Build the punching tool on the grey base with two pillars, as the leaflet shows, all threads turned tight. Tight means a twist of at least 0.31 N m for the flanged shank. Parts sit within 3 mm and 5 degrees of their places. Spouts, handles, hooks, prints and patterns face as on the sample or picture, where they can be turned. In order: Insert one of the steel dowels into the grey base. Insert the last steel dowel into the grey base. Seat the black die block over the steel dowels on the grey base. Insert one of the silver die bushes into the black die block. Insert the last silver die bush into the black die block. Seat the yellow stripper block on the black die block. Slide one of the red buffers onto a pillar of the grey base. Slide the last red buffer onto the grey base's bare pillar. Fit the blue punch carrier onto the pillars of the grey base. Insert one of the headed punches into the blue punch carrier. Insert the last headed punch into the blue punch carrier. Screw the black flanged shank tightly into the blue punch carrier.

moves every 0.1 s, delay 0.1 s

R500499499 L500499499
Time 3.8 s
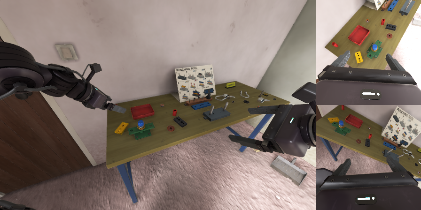C535 R568563312472562574570461559110e632554213 L455569348535574558577513437110e377538260 E514535

E494510
E479535
L499500498 E461563
E450580
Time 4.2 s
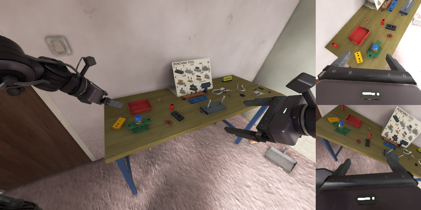C540 R564561315469562572568461563110e633552220 L449567346533574559579513441110e376536254 E511539

E453576
L500499499 E468551
hold
hold
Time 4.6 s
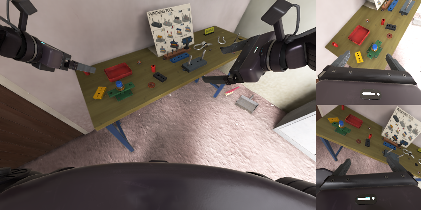C556 R547555328456562565555461574110e632546247 L429562338521574564589513456110e374531234 E501556

hold
hold
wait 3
R500496499e500497500 L500496499e500496500
R500491499e500491500 L500490499e500490500
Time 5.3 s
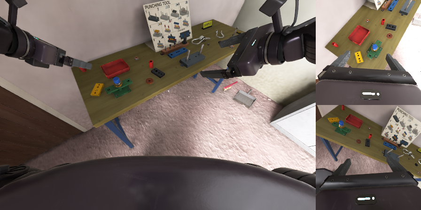C558 R546555329455562565554461574110e632546249 L427561337521574564589513457110e374531233 E500557

R500484498e500485501 L500484498e500483500
R500479498e500480501 L500479498e500478500
R500475499e499477503 L500475499e501474500
R500473499e499477504 L500474499e502473500
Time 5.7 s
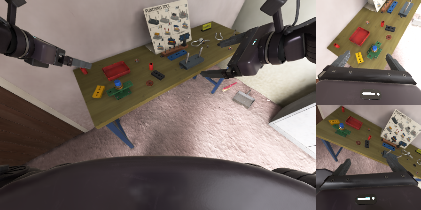C558 R546555329455562565554461574110e632546249 L427561337521574565589513457110e374530233 E500557

R501477499e500479502 L500477499e501476500
R501478499e500479501 L500477499e501477500
R500480499e500480501 L501479498e500479500
R500479499e500480501 L501480498e500480501
